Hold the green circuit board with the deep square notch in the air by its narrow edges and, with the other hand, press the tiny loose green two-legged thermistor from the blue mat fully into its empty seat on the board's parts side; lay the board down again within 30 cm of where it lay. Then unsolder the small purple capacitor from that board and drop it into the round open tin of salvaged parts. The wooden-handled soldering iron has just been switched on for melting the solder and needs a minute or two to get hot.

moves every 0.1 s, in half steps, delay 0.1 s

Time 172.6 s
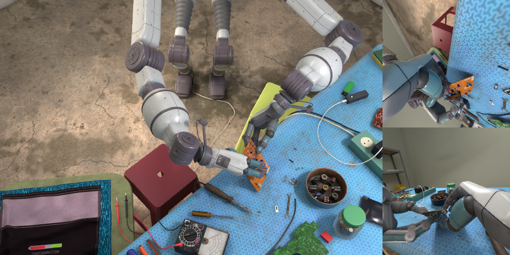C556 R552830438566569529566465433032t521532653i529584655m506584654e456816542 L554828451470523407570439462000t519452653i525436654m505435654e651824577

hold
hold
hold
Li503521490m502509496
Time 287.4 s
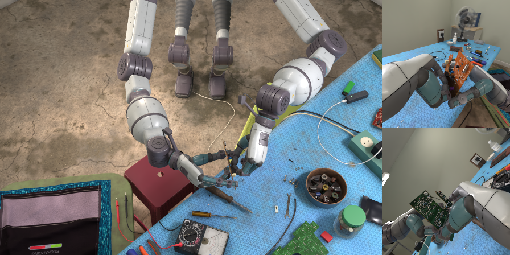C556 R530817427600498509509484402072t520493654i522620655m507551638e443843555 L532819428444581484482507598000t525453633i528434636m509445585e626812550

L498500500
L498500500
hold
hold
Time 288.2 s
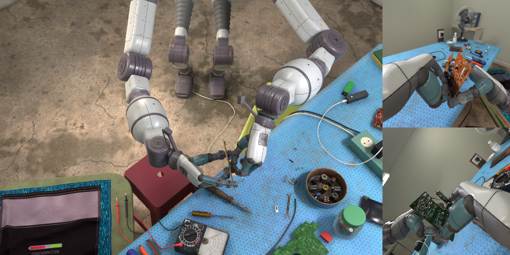C556 R530817426600498509509484402071t519494654i522620655m507551638e443843555 L532819428444581484482507598000t524454633i528435636m509445585e626812550

L500500500495500505500
L500500500495498505500
L500500500495496505500
L498500500497496504500
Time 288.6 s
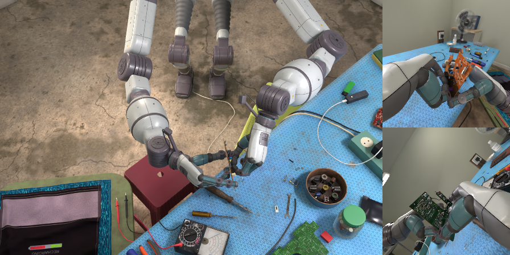C556 R530817426600498509509484402071t519494654i522620655m507551638e443843555 L532819428441579481480509598000t524454633i528435636m509445585e627814551

hold
Lm500500501
L498500500
Li500502499
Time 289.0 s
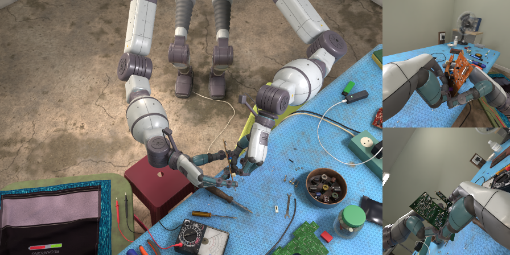C556 R530817426600498509509483402071t519494654i522620655m507551638e443843555 L532819428441578480479509597000t524454633i528435635m509445585e627814552

Lm500500499
hold
Lm500500498
hold
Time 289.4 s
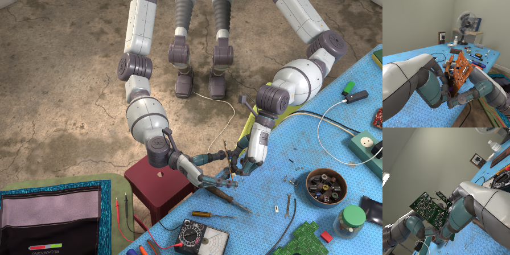C556 R530817426600498509509483402071t519494654i522620655m507551638e443843555 L532819428441578480479509597000t524454633i528435635m509445584e627814552

hold
hold
L498500502
hold
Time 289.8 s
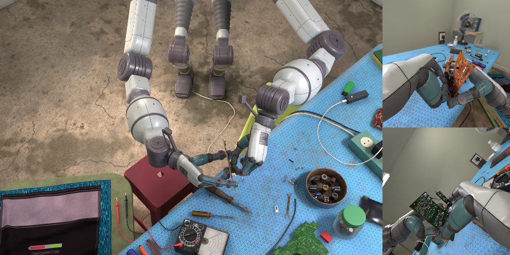C556 R530817426600498509509483402071t519494654i522620655m507551638e443843555 L532819428441578480479509597000t524454633i528435635m509445583e627814552

hold
hold
hold
hold
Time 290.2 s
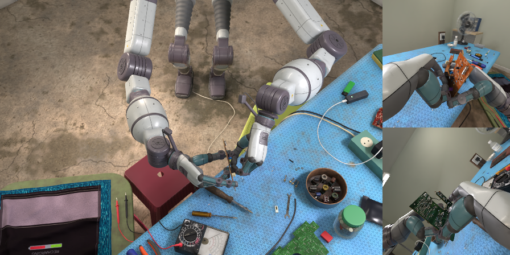C556 R530817427600498509509484402071t519494654i522620655m507551638e443843555 L532819428441578480479509597000t524454633i528435635m509445583e627814552

L498500502
hold
hold
L498500500
